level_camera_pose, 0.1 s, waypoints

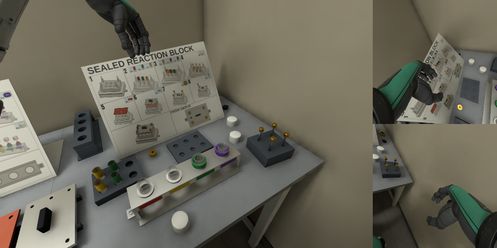R 354 166 67, -1 100 0, 50 0 86, 46, tips 15 16 124, 24 77 125, 6 77 125, -10 40 66, -21 39 59. L -133 93 445, 18 97 -19, -31 -13 -94, 47, tips 15 -16 124, 21 -77 125, 4 -79 125, -12 -79 122, -28 -80 109. Base. Head 22 25. Camera 393, -5 61 79, 100 9 0
R588541267499600500550500586046t500500500i500500500m500500500r500500500l500500500 L467523361518597481469487406047t500500500i500500500m500500500r500500500l500500500 B500500500 E500500

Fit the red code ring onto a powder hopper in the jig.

R589541267499600500550500586045t500501500r500500499l500501499 L466520372524595481485484402045t500499500r500499500 E498500
